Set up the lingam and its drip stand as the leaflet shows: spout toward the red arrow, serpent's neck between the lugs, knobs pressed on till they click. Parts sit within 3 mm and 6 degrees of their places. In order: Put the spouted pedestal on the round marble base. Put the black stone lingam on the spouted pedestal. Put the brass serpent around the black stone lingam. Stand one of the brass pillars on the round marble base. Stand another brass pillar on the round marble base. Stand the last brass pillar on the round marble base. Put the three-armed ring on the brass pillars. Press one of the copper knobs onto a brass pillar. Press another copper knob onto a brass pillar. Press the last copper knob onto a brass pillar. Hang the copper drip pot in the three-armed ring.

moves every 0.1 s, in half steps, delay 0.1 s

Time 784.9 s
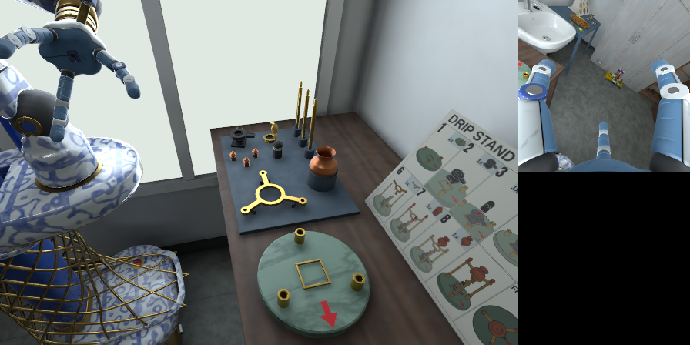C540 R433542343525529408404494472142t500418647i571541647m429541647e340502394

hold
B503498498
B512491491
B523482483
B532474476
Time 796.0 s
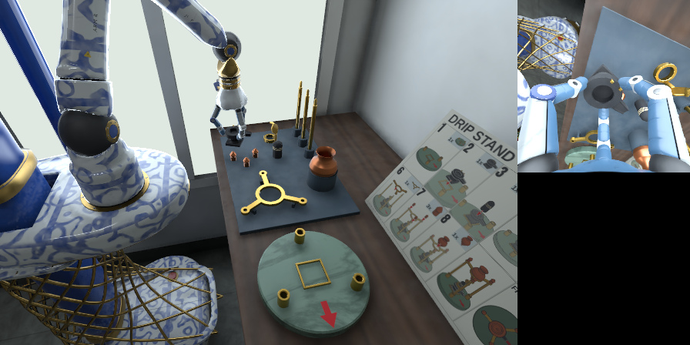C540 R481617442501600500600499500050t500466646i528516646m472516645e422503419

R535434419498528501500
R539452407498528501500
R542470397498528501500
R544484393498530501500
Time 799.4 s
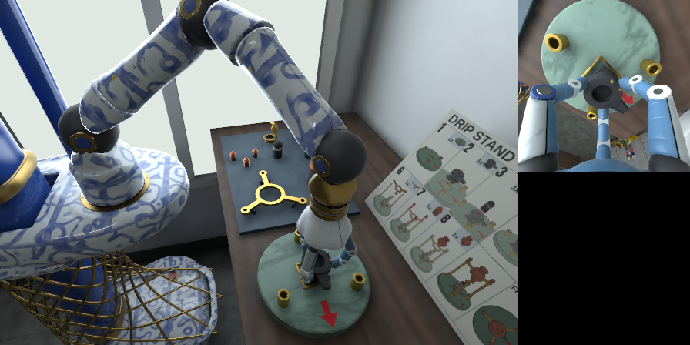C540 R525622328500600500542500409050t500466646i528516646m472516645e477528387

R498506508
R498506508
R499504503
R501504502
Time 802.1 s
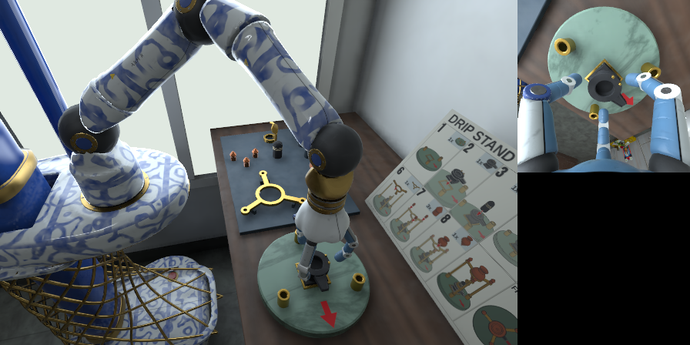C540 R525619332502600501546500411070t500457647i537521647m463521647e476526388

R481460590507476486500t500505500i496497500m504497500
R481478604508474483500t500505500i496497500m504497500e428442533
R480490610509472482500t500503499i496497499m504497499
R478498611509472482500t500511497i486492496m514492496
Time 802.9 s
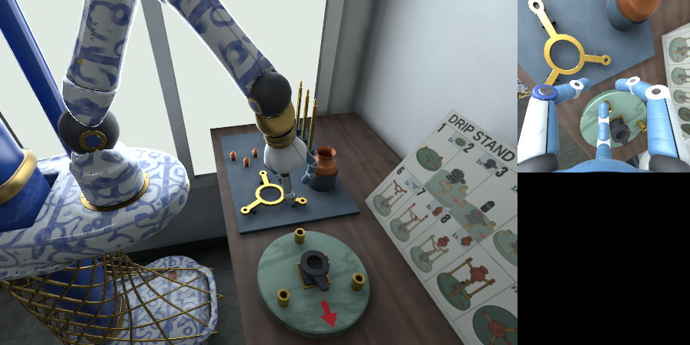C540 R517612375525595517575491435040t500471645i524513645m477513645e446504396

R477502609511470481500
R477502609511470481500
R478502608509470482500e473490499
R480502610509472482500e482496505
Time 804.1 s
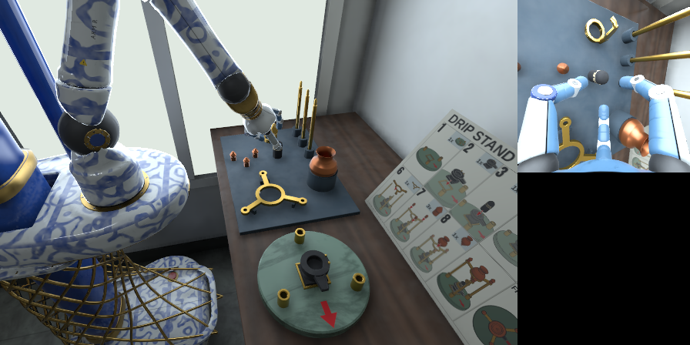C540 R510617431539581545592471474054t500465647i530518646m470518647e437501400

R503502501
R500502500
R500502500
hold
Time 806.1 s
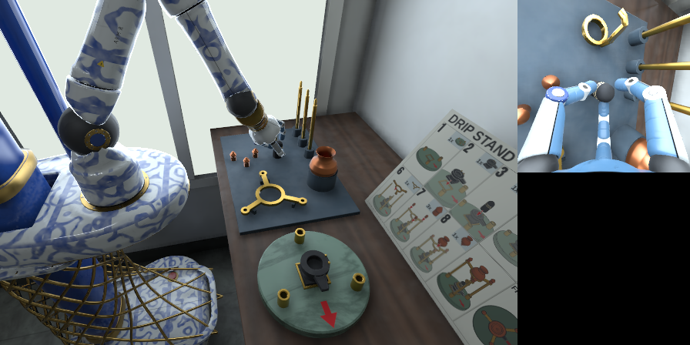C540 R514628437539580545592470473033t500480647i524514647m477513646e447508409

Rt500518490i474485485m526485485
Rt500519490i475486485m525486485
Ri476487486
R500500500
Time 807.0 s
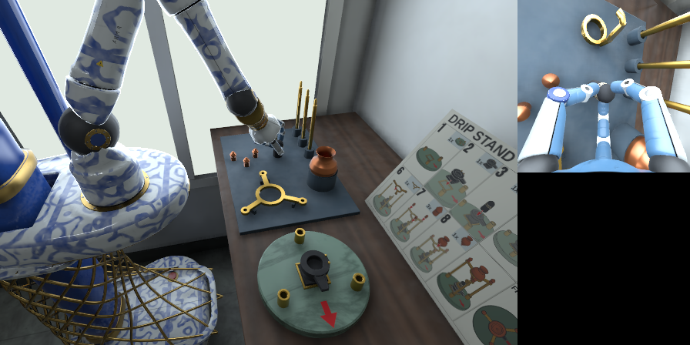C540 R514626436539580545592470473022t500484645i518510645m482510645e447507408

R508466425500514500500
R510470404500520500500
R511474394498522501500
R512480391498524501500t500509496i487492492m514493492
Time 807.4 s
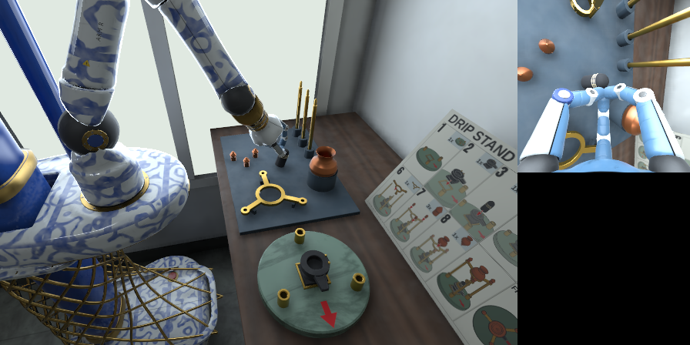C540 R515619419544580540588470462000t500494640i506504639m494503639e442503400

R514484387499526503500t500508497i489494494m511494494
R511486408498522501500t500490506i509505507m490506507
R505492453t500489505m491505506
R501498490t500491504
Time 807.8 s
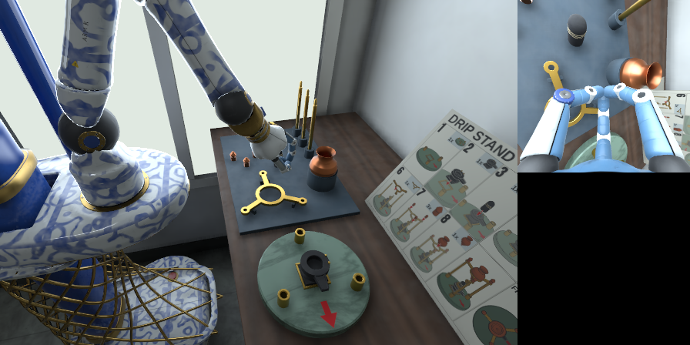C540 R517616399549581533581471449005t500490644i509505643m491505643e440501393

Rt500496502
R500500500500500500500m499501501
hold
hold
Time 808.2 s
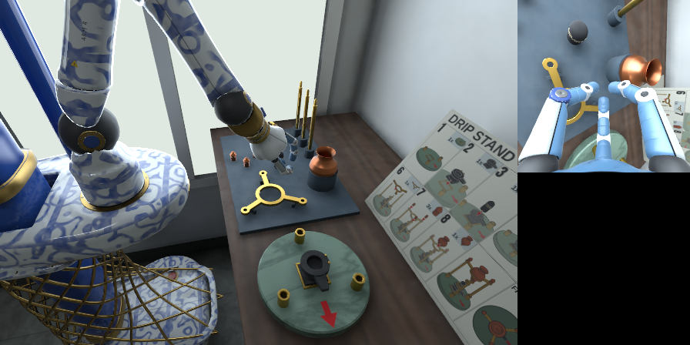C540 R517616398549581532581471449018t500483647i515508646m485509646e439500392

hold
hold
hold
hold
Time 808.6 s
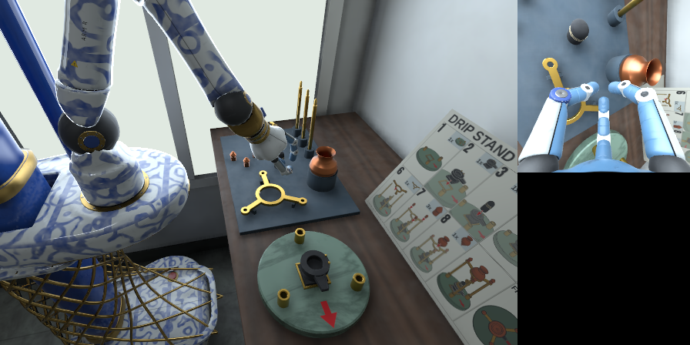C540 R517616398549581532581471449018t500483647i515508646m485509646e439500392

hold
R494482506t500497500i502501500m498501500
R488466518t500492500i507504500m493504500
R472460541t500487500i512507500m488507500
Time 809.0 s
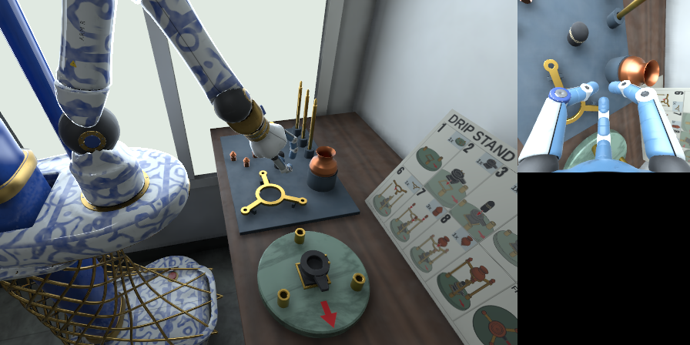C540 R517613399549581532581471449021t500482647i516509646m484509646e438500392

R457464565t500484500i515509500m485508500
R445466580t500482500i516509500m484509500
R440468586t500482500i516509500m484509500
R441472585t500482500i516509500m484509500
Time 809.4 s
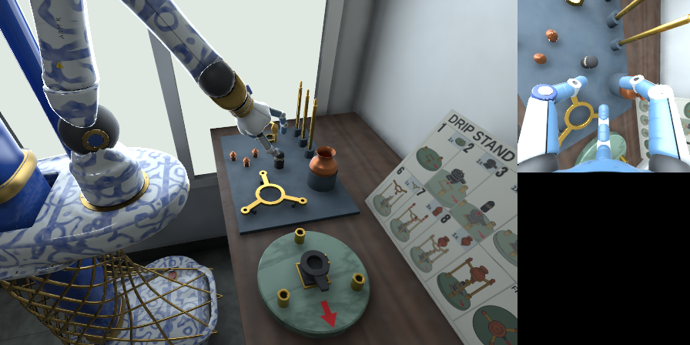C540 R507606413550581532581471449059t500462647i532519647m468519647e424496387

R445474583t500482500i516510500m484510500
R448474578503500501500t500484500i515509500m485509500
R451472574
R459478561
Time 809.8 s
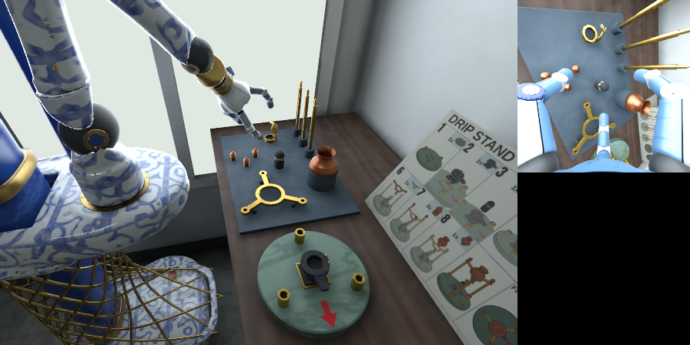C540 R495600432550581532581470449106t500439647i552530647m448530647e411495384

R470484544
R481492529
R491496516
hold
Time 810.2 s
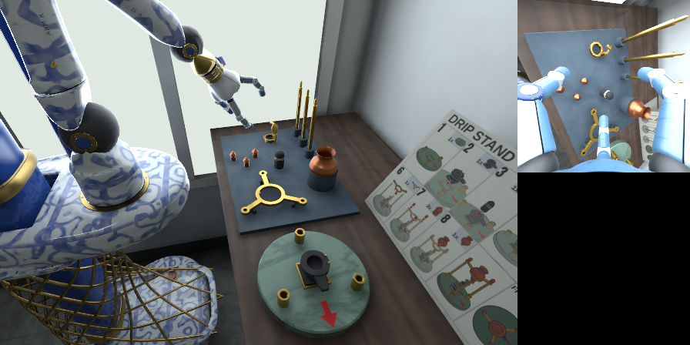C540 R491598438550581531581470449109t500437647i554531647m446531647e407495386

hold
hold
hold
hold
hold
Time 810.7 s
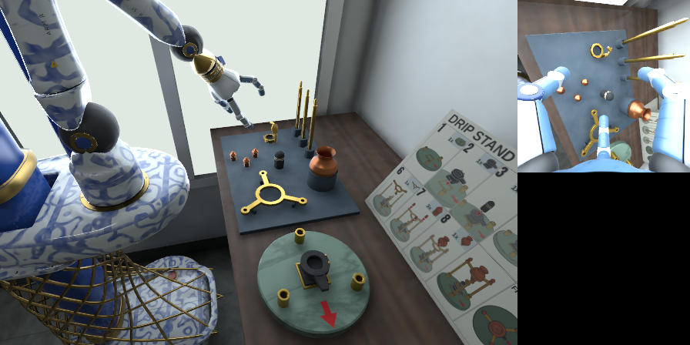C540 R491598438550581532581471449109t500437647i554531647m446531647e407495386

hold
R498500501
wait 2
R502500499t500502500
R511508491500496500500t500507500i495497500m505497500
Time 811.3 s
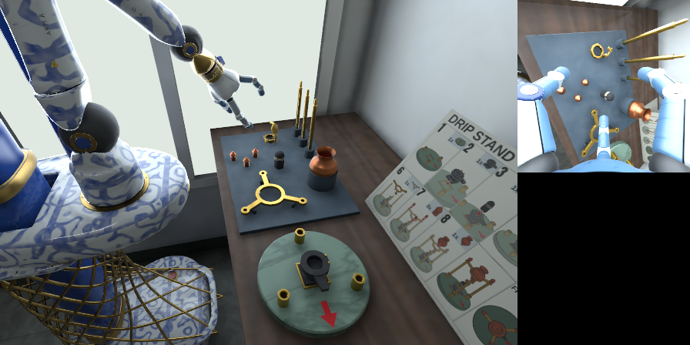C540 R491598438550581532581471449109t500437647i554531647m446531647e407495386

R520516479500492500500t500513500i490494500m510494500
R527524468498488501500t500510500i490494500m510494500
R530528463497488502500t500506499i490494500m510494500
R537530458497484502500t500503499i490494500m510494500
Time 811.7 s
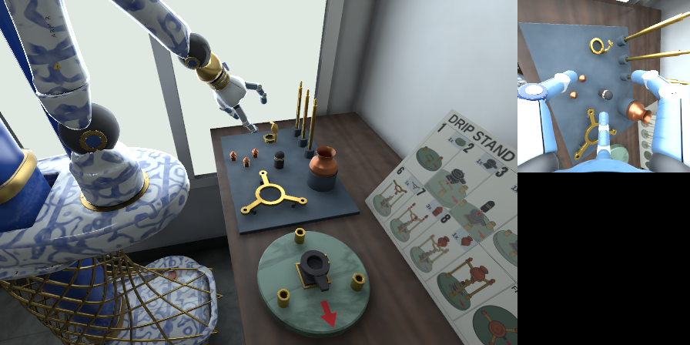C540 R495602433546582535585472455085t500450647i544525647m456525647e415495385

R548536446497478502500t500503500i490494500m510494500
R557540438497474502500t500506500i490494500m510494500
R556542443498476501500t500511500i496497500m505497500
R547542454498478501500t500512500i496497500m504497500
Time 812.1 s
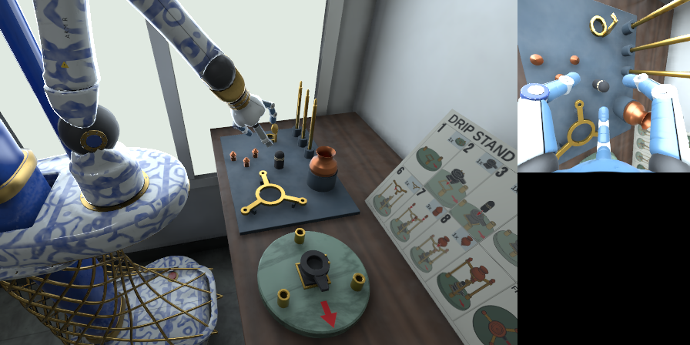C540 R504609423539583540591473469066t500454647i534519647m466519647e425496389

R531536474498486501500t500503500i494497499m506497499e560520525
R519528492498492501500t500508497i484491495m516491495
R508518502t500502500i498499500m502499500
R504508502t500510498i493496498m507496498
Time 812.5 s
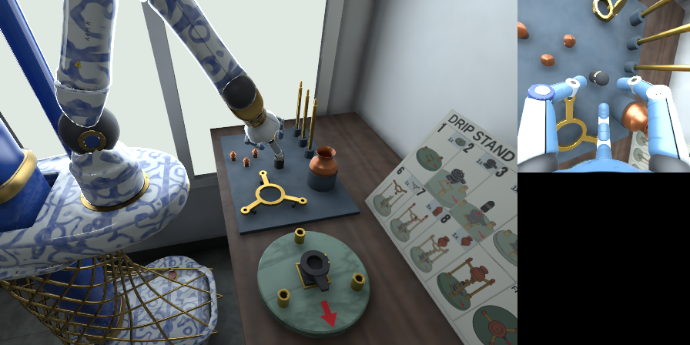C540 R510616419534584543594473478044t500465645i524513644m477514645e438500394

R501504502t500499501i507504502m492504502
Rt500498501
hold
R500500500i503502501
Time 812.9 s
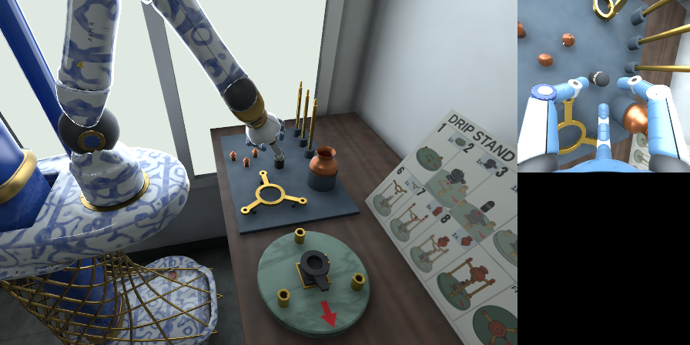C540 R511617419534584543594473477051t500466646i528516646m471516646e439501395

hold
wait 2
R503510505t500505500i496498500m504498500
R508524512
R514538517t500501500i499499500m501500500
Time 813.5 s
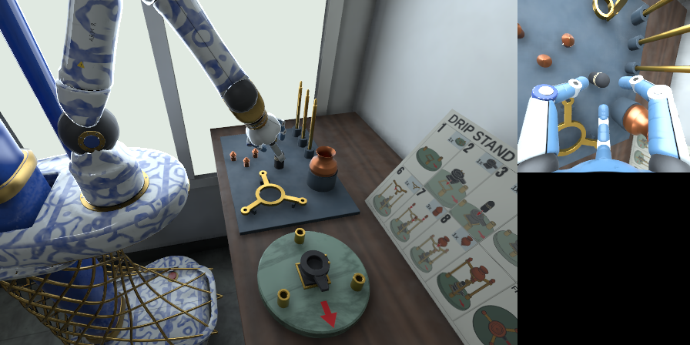C540 R511620420534584543594473477048t500469647i528516647m472516646e442502396

R515542519t500505498i492495497m507496498
R511536517t500502500i498499500m502499500
R507526510t500503499i495498499m504498499
R503514505t500511497i487493495m513493495
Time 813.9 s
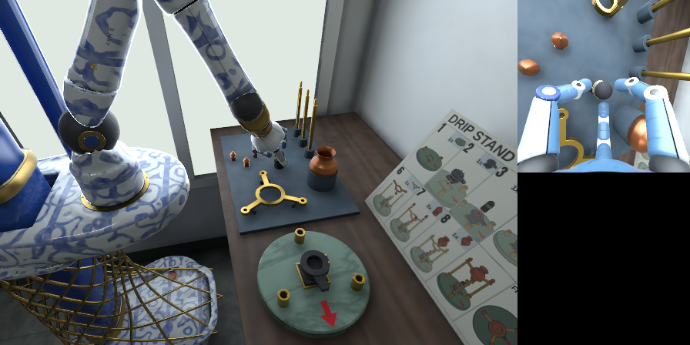C540 R514627423534584543594473477040t500472646i524514646m476514646e449506400

Rt500500501i499500500m501500500
Rt500506498i492495497m508495497
Rt500497502i505503503m494503503
Rt500505501
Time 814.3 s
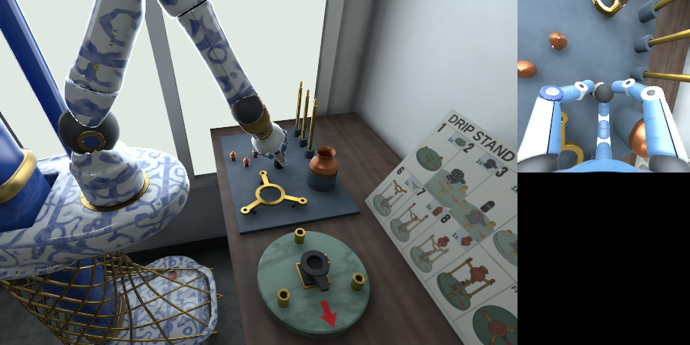C540 R514628423534584543594473477028t500477645i518510644m482511644e450507400

Rt500499501i500500501m500500501
Rt500509496i485492493m515492494
Rt500517491i474485485m526485486
Rt500517492i477487487
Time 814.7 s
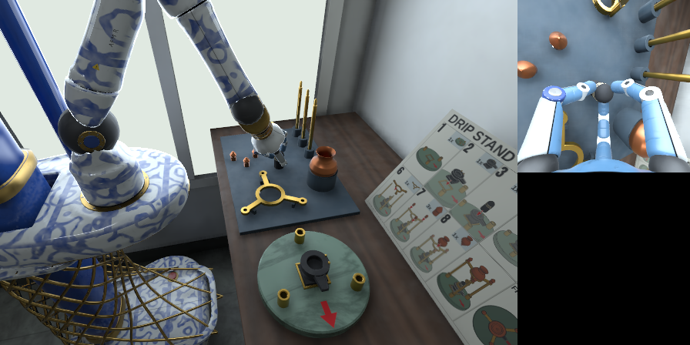C540 R514628423534584543594473477025t500479645i517510645m482510645e450507400

Rt500512495i484491492m516491492
hold
hold
R501482494
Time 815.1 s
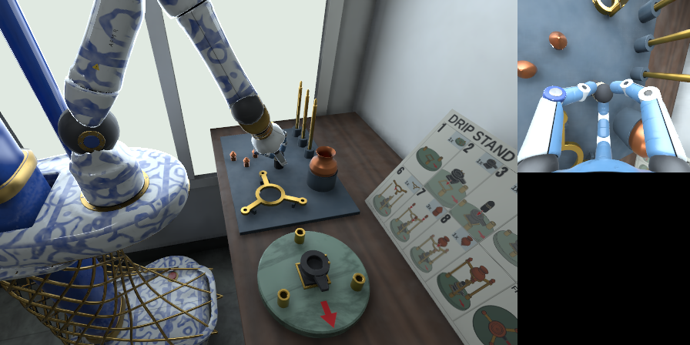C540 R514628423534584543594473477024t500480645i517509645m483510645e450507400

R502466484500504500500
R503462455498512501500
R509464427498518501500
R513468405498524501500t500514493i481490489m519490489
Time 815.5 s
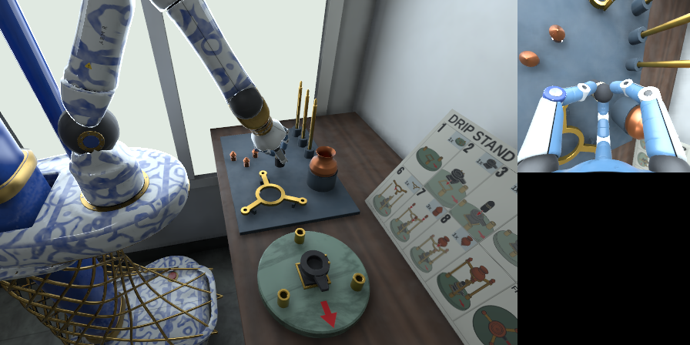C540 R515622417536584540592473472024t500480645i517509645m482509645e446504397

R513474393498526501500t500516492i479488487m521489487
R513478390498528501500t500518491i477487485m524487485
R513480390498530501500
R513480390498532501500
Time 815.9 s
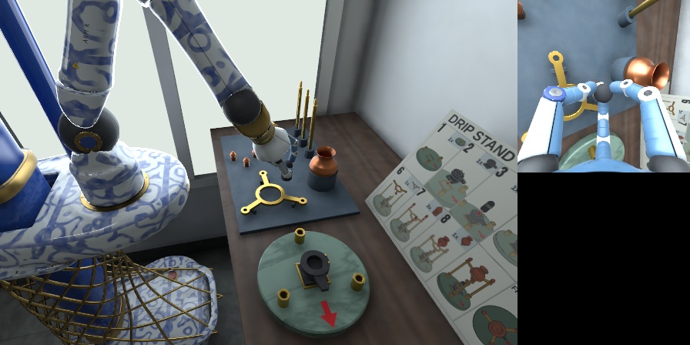C540 R517616395543584532586474455023t500480645i517509645m483509645e441501390

R513480390498532501500
R513480390498532501500
R513480390498530501500e508502490
R515480389498530501500
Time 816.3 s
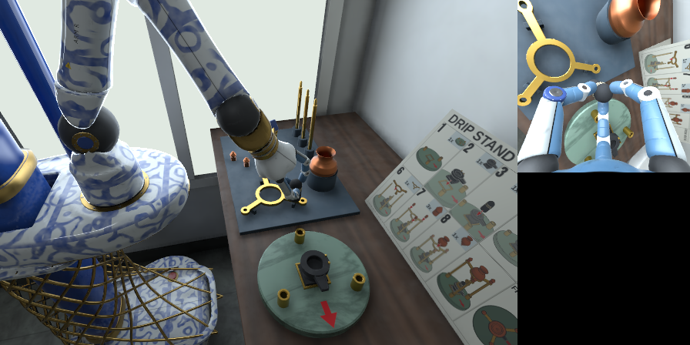C540 R520612371548585522573474437023t500480645i517509645m483509645e440500386

R513480390498530501500
R512482388498530501500
R513484393497528499500
R514490402497524499500
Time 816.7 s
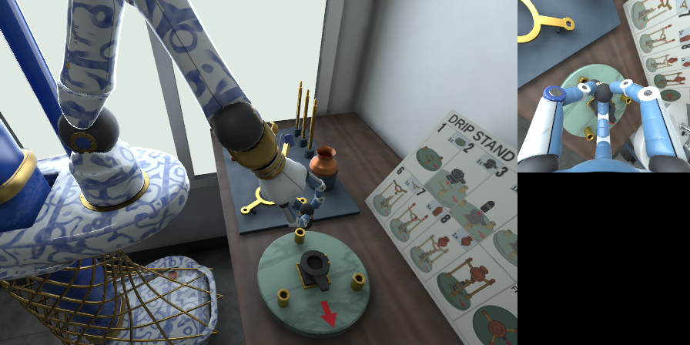C540 R522608347551586511559475423023t500480645i517509645m483509645e444502383

R511496416498520501500
R507504438498516501500
R503512462
R502512484499504498500
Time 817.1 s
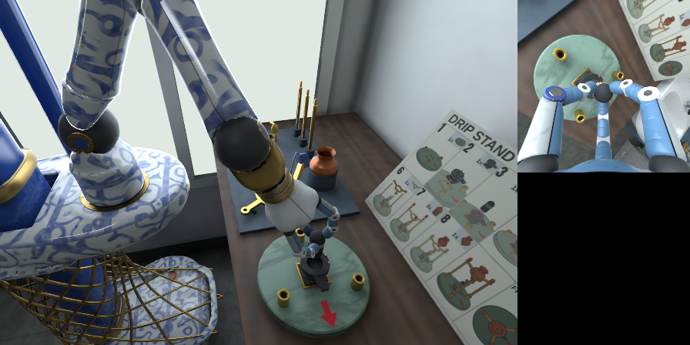C540 R524608331551586503548475416023t500480645i517509645m483509645e451505380

R499508496
R498504501
hold
R500502500
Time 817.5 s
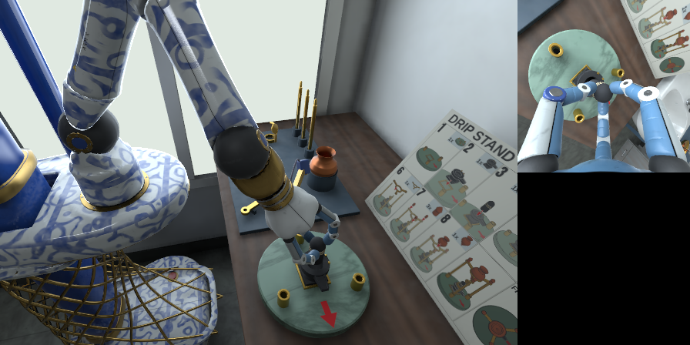C540 R524610330552586503547474416023t500480645i517509645m483509645e452506379

hold
hold
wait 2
R501506502
R503510501502500499500
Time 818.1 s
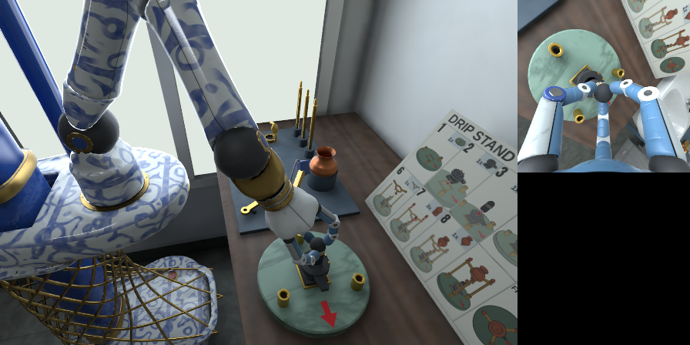C540 R524610330552586503547474416023t500480645i517509645m483509645e452506379

R503512501
R500510500e511506502
R498512501
R500516500
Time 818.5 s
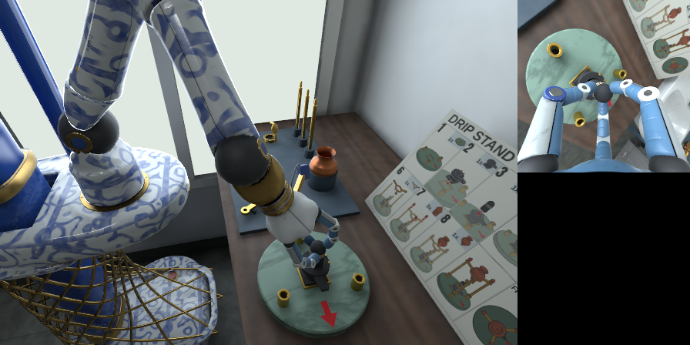C540 R524613330552585503547474416023t500480645i517509645m483509645e454507378

R499516498
R500514500
R501508502
hold
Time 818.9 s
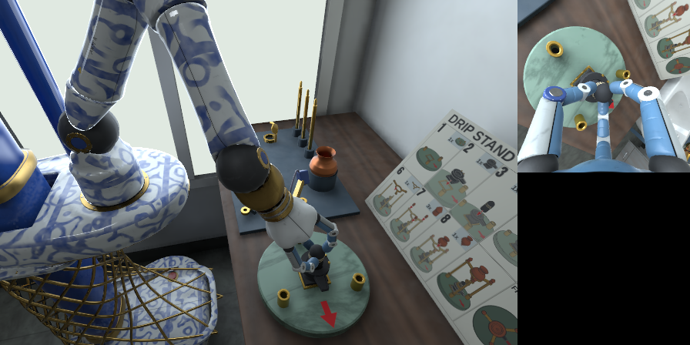C540 R524616330552585503547474416023t500480645i517509645m483509645e456509378

hold
R500502500i478486486
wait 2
R500500500
hold
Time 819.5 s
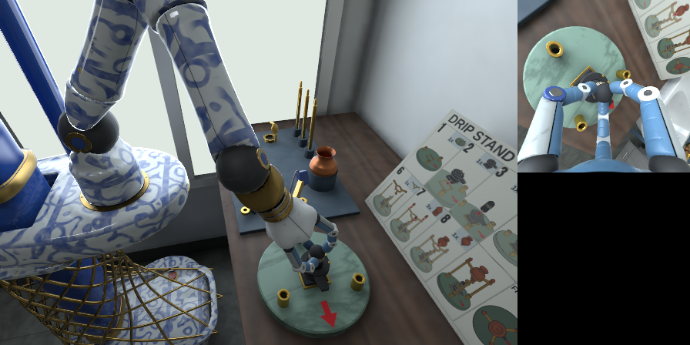C540 R524616330552585503547474416023t500480645i517509645m483509645e457509378

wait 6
Rt500513494i483490491m517490491
Rt500504499i495497498m505497498
Rt500499500i501500500m499500500
R500500500t500499500i501500500m499501500
Rt500498500i501501500m499501500
Rt500498500i501501500m499501500
Rt500494500i505503500m495503500
Rt500494501i507504501m494504501
hold
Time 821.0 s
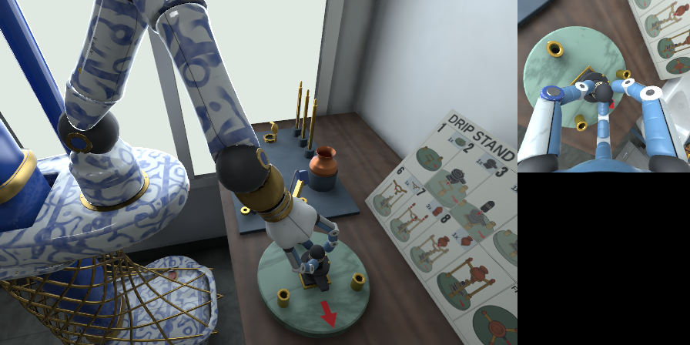C540 R524616330552585503547474416031t500476645i520511645m480511645e457509378

Ri503502501m497502501
R498496501t500496500i503503500m496502500
R493482500t500496500i503502500m496502500
R485468503
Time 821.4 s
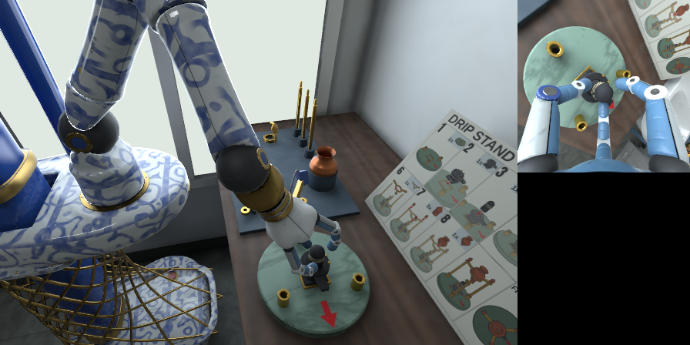C540 R524616330552585503547474416043t500471646i526515646m474515646e456508378

R475458524499498503500t500493500i506504500m494504500
R470454549497496507500t500493500i506504500m494504500
R472464577497494509500i505503500
R475480596498494511500
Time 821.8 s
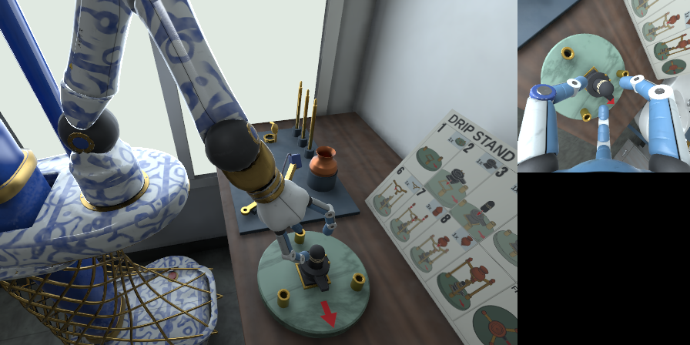C540 R520608335550586503549475416057t500463646i531518646m468518646e447503381

R477494607499494513500
R478500611497494514500
R482502610497492514500
R482504610497492514500
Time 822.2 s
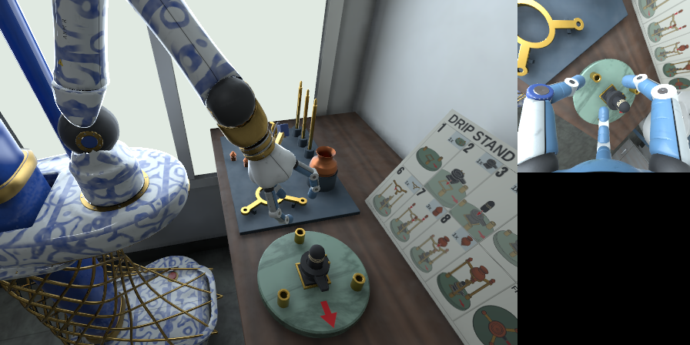C540 R515606356543590503554477419062t500461646i534520646m466520646e434498387

R485506611497492514500
R485506611499492513500
R487506610500492514500e496504544
R488506612498492516500e501508552
